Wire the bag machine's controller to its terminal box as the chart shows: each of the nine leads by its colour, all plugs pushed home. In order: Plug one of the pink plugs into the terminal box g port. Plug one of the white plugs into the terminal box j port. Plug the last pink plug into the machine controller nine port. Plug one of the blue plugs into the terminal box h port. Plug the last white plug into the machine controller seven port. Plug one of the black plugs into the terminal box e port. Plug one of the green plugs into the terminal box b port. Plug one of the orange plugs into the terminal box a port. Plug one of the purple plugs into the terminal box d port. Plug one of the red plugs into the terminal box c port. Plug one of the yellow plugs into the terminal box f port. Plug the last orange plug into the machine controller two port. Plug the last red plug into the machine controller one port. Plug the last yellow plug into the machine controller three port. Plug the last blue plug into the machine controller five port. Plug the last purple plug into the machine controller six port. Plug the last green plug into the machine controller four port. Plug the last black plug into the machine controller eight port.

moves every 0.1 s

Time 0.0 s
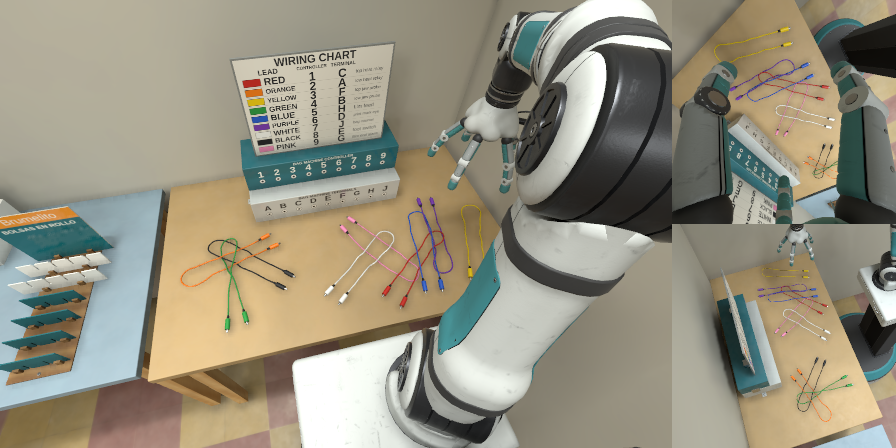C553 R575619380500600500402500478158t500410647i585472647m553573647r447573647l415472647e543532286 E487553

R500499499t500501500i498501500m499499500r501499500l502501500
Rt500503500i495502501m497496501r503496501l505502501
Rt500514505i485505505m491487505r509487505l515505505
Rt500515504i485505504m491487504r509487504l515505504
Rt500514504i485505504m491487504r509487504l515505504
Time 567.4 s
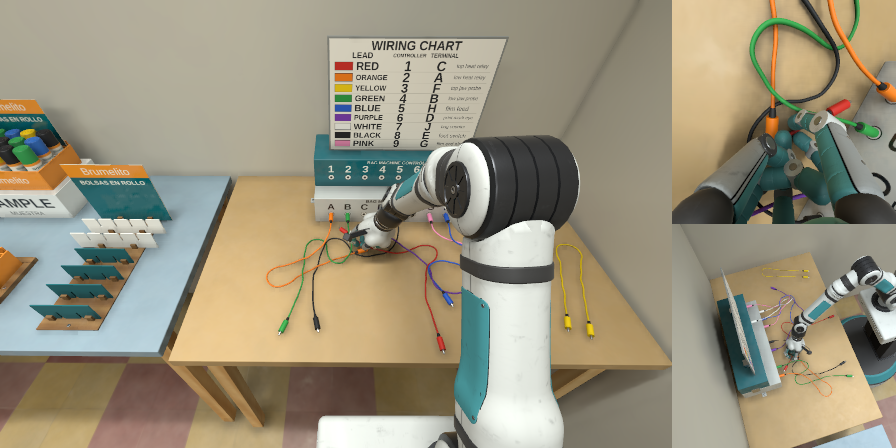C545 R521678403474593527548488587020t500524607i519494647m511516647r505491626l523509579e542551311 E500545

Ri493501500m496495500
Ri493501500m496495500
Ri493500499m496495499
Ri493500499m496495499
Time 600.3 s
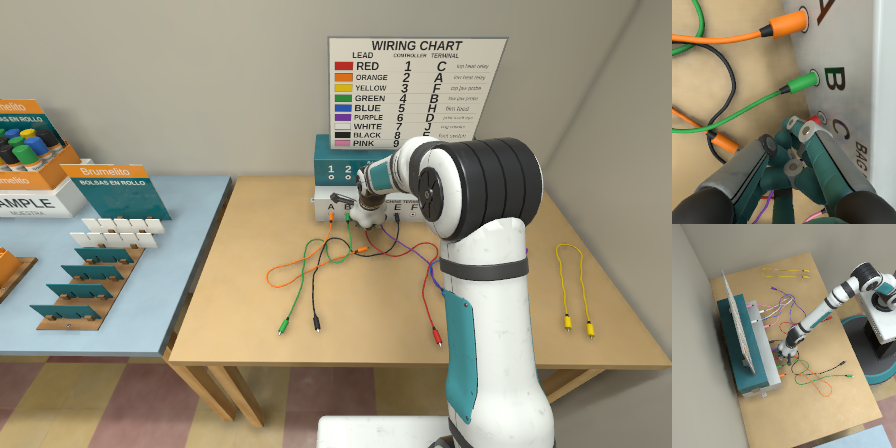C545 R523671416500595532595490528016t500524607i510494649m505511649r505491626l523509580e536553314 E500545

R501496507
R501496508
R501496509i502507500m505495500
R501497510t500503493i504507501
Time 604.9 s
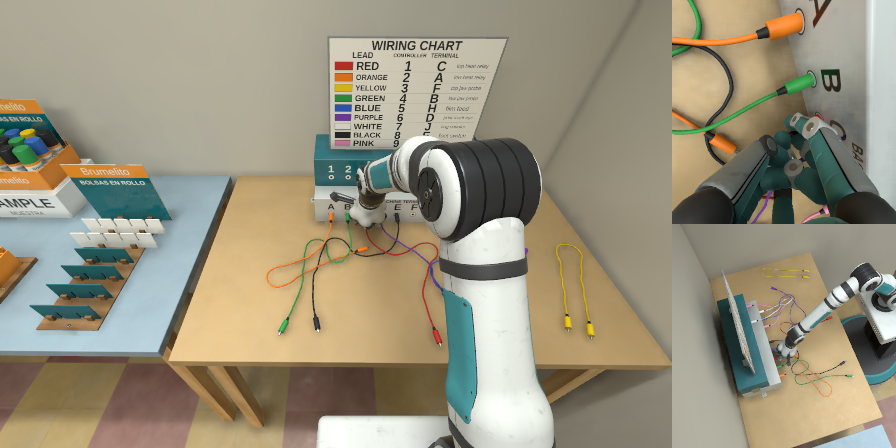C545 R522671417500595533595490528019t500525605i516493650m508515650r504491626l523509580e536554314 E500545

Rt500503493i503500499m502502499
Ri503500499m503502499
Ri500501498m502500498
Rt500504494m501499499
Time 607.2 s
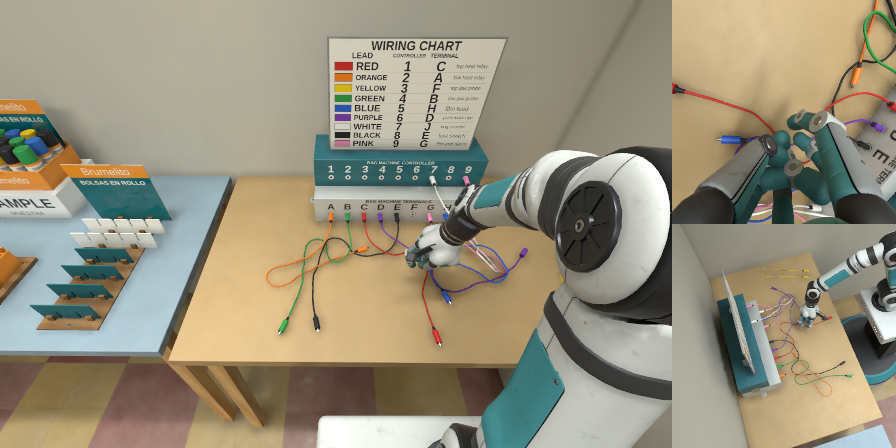C545 R556660369478596518537491592021t500524607i519494647m512516646r504490626l523509579e551536280 E500545

R539499481499474499500
R539499482500475499500
R538499481500475499500
R538499481500474499500
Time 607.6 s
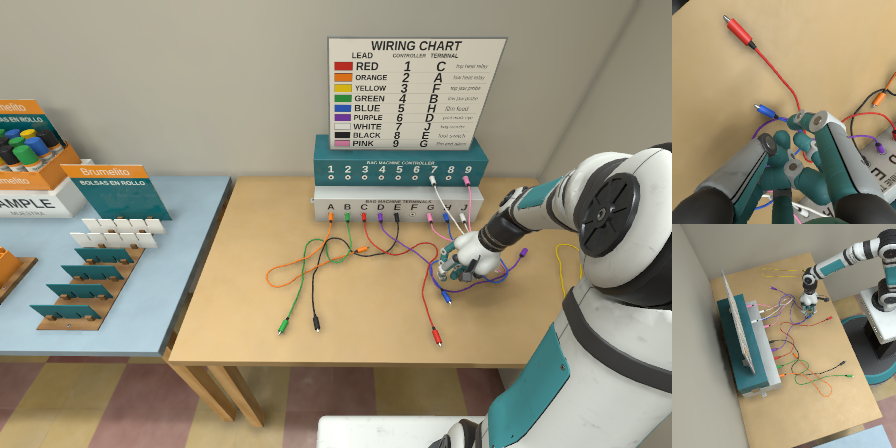C545 R573659360473596509499491600021t500524608i519494647m512516646r505490625l523509579e556537281 E500545

R538499482499474499500
R539500485499474499500
R540502489499474500500
R541503494500475501500
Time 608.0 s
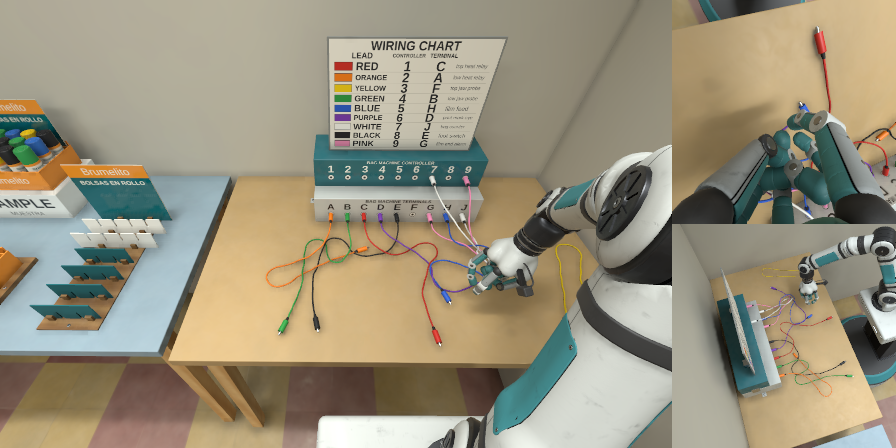C545 R589659354472596497461491592021t500524606i519494647m512516646r504490626l523509579e563539286 E500545

R542504498500475501500
R542505500499475500500
R541506501499475500500
R540506501499475501500
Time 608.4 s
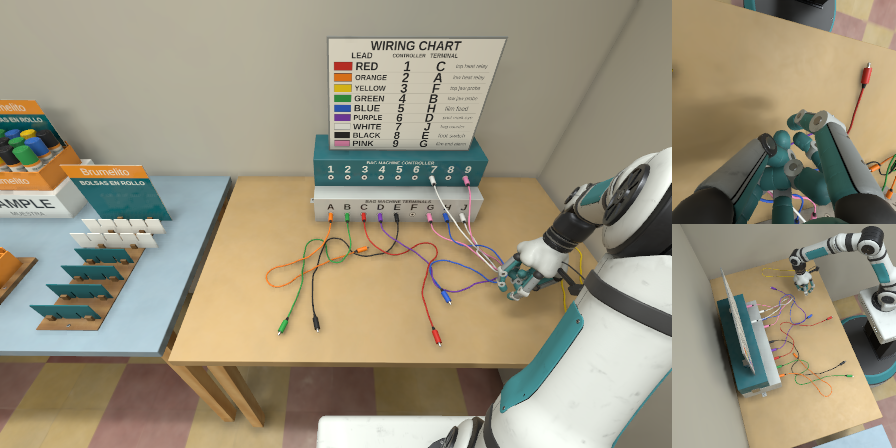C545 R608662353473595486430490571021t500524608i519494647m512516646r504490626l523509579e573546294 E500545

R540505501499475501500
R540505501499475500500
R539505501499476500500
R536505501499478500500
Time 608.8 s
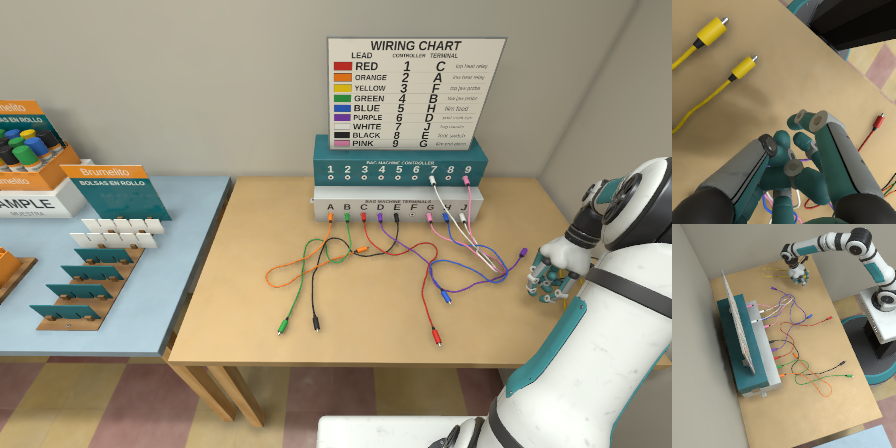C545 R626664353478594475409489540021t500524606i519494647m512516646r504490626l523509579e582554301 E500545

R531504500499481500500
R523502500499486500500
R515501499500490500500
R507500499
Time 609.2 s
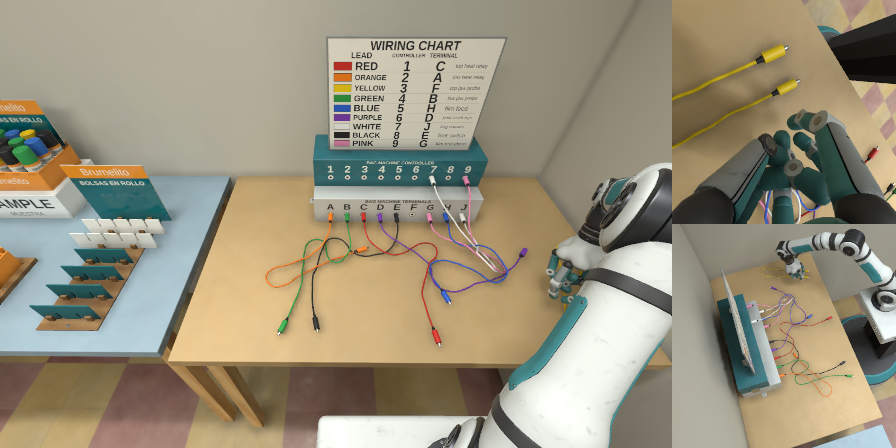C545 R637666353483594470402489518021t500524607i519494647m512516646r504490626l523509579e587559305 E500545

R501500499500498499500
R499499500
hold
hold
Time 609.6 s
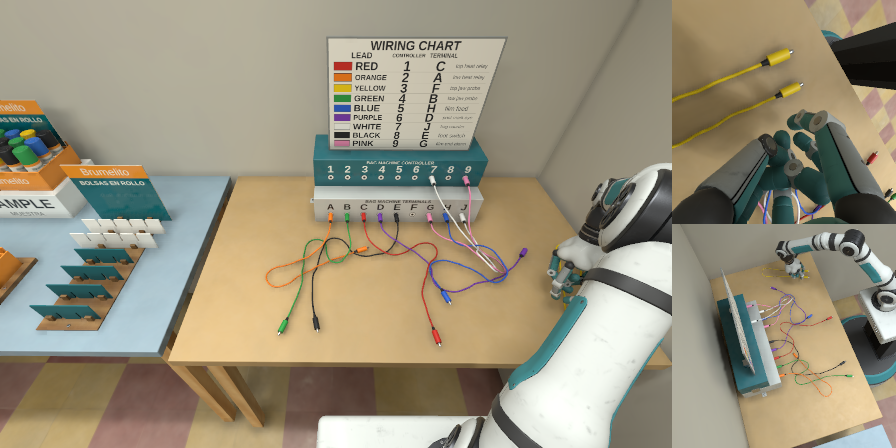C545 R637666353485594469402489517021t500524607i519494647m512516646r504490626l523509579e587559305 E500545

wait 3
R499499499
hold
R499499499
hold
R499499499
Ri494502500m496495500
hold
Ri494502500m496495500
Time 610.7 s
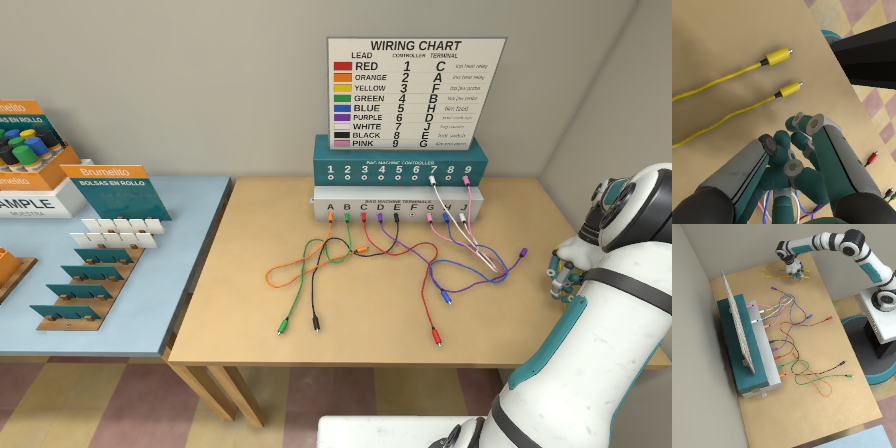C545 R637666353485594469402489517019t500524606i516495647m510513647r504490626l523509579e587559305 E500545

Ri496501499m497496500
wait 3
Ri499501500
Rt500503493
Rt500503493
hold
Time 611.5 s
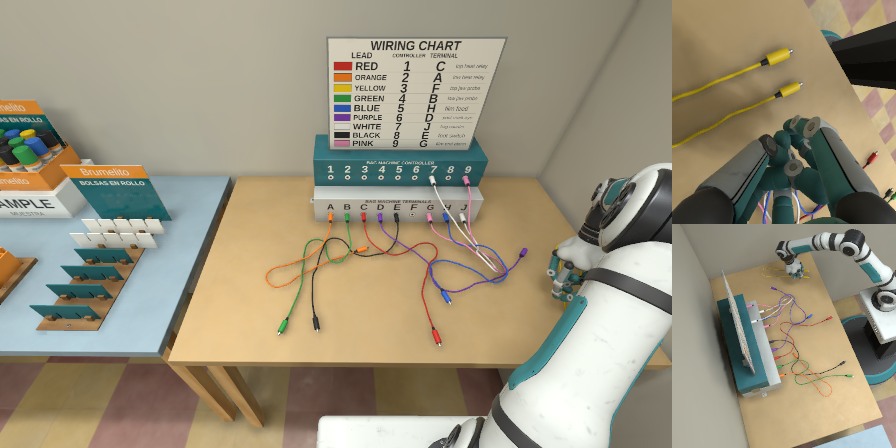C545 R637666353485594469402489517015t500524606i512496647m507510647r504490626l523509580e587559305 E500545

hold
R505506495t500504494
R512513491499501501500
R516517489498501501500
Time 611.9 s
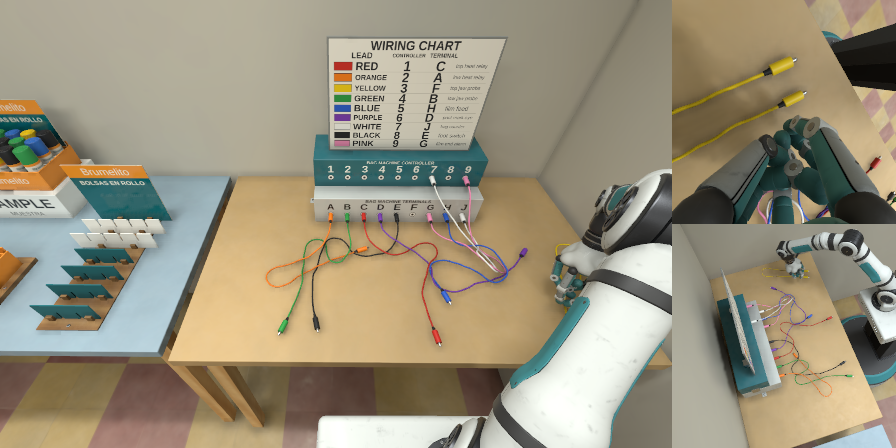C545 R641670351483593468402489518016t500525606i512496647m507510647r504490626l523509580e589561305 E500545

R515518489498500501500t500503493
R509517492t500503493
R503513496
R500508497
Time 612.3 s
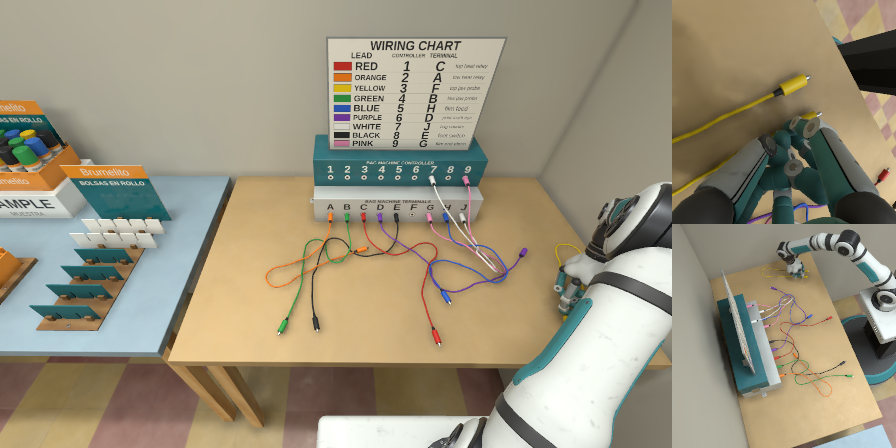C545 R644676349483593467402488517016t500524606i510497646m507510647r504490626l523509580e593566307 E500545

R499505497t500504494
R498505497i503498502
R498505497i505497504
R498506497t500503493
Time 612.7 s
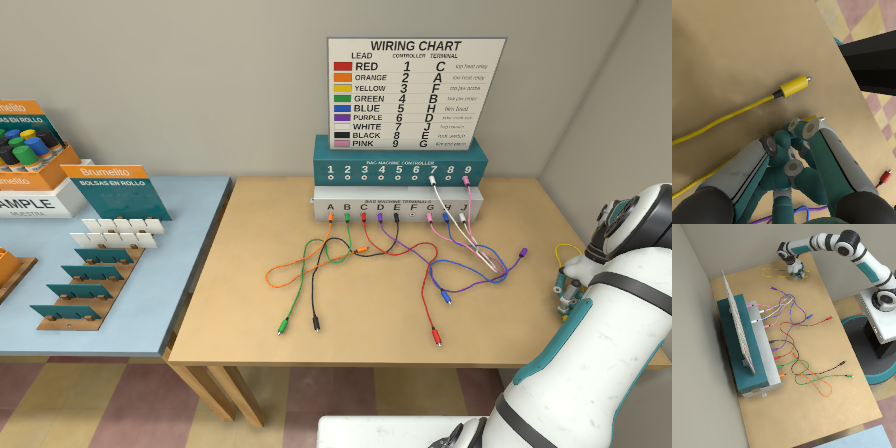C545 R644677348483593467402488517016t500525606i507498644m506511647r504490626l523509580e594566307 E500545

R498507497t500503493i507496505
Ri509495506
Ri513494507
Rt500504494i514494507
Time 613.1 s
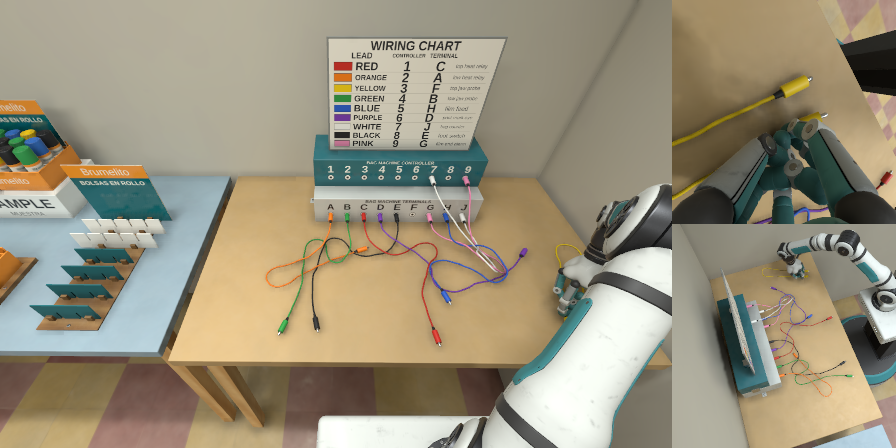C545 R644678348483593467402488517016t500524606i507497644m507511647r504490626l523509580e594566307 E500545

Rt500504494
Ri514495507
R498501497t500503493
R498498497
R497495496500501500500i514496506
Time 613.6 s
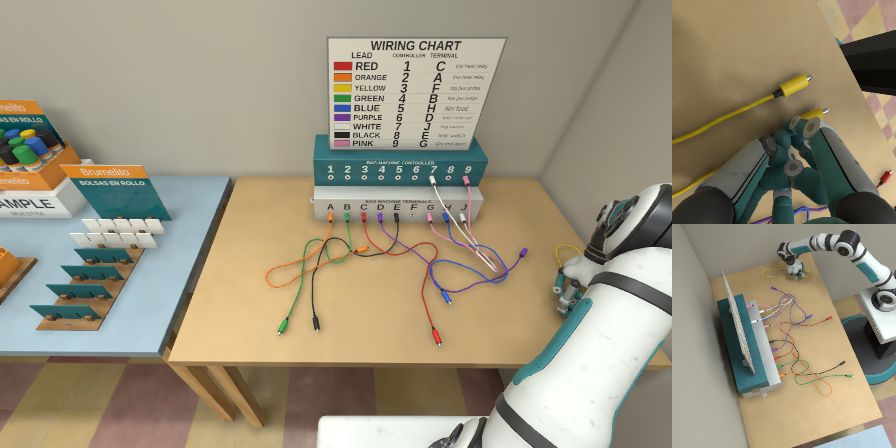C545 R644677348483593467402488517016t500524605i511496646m507511647r504490626l523509580e593566307 E500545

R496493496500502500500i511497505
R495490497500502500500t500504494i501500501
R494489497500502500500t500504494i492503497
R495490498i490503496
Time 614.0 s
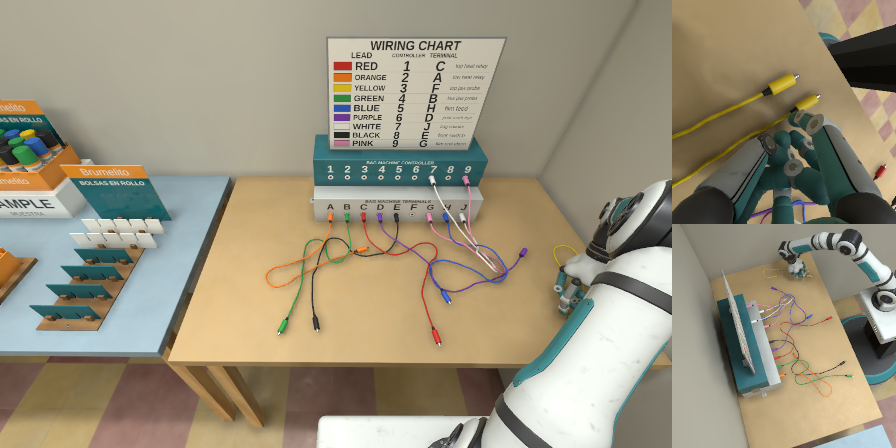C545 R642674347482593467403488520016t500524608i520494651m507510647r505490625l523509579e592563305 E500545

R497494498500501500500
R499497499i496501498
hold
Rt500503493
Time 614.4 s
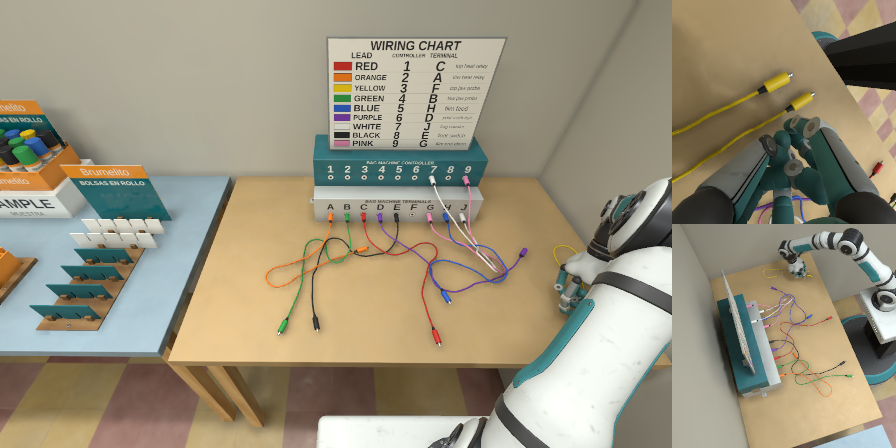C545 R641672347482593467403488521015t500524606i512496647m507510647r504490626l523509580e591562305 E500545

Rt500503493
hold
Rt500504494
R499499499
hold
Rt500504493
Rt500503493
R500499498t500503493
R502502495500498500500
R505504492500497500500
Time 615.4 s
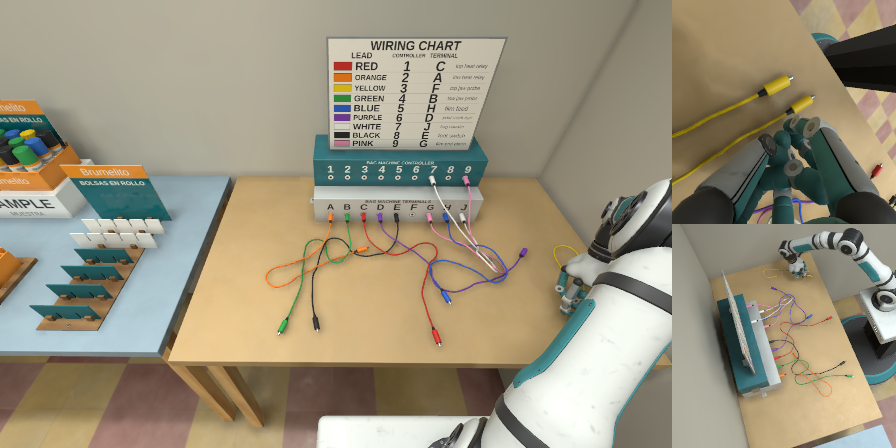C545 R642673346482593467403488519015t500524606i512496647m507510647r505490626l523509580e591562305 E500545

R506504492500497500500t500504494
R505503493500497500500
R502502496
Rt500503493
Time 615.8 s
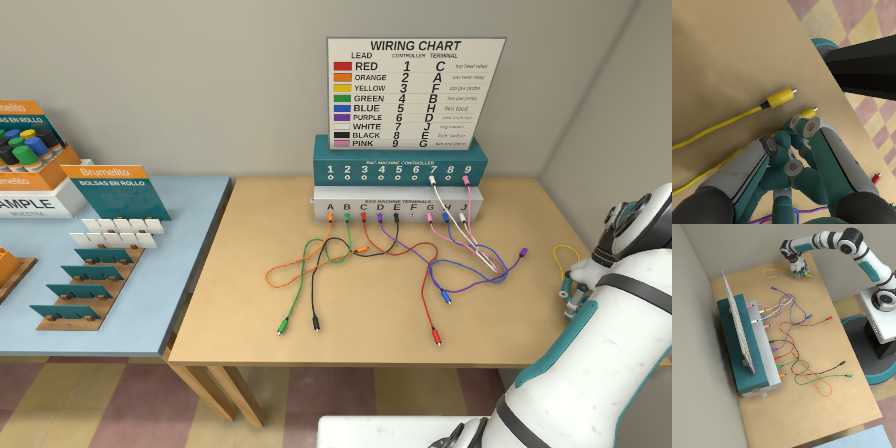C545 R644675343483593466402488516016t500525606i512496647m507510647r504490626l523509580e593563304 E500545

Rt500503493
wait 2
R499504498t500504494
R498508497
R498507496
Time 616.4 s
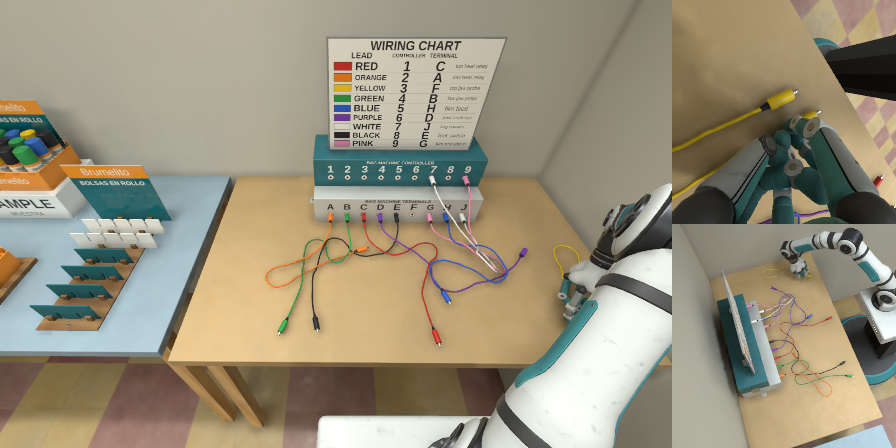C545 R644677343483593466402488516016t500524606i512495647m507510647r504490626l523509580e593563304 E500545

R498504497t500503493i499501499
R499503498i499503499m501500500
R499503498m502500499
R499503498i500504499m503500500
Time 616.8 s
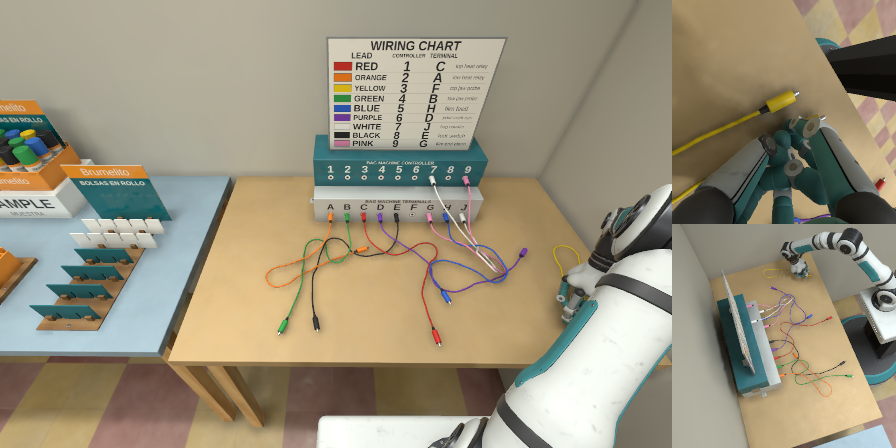C545 R644678343483593466402488516015t500524606i511496646m506510646r505490626l523509580e593564305 E500545

R498504498t500504494i500504500m504499500
R498504498t500504494i500504500m505498501
Ri500504501m505498502
Rt500503493m504496501
Ri500504501m504494501
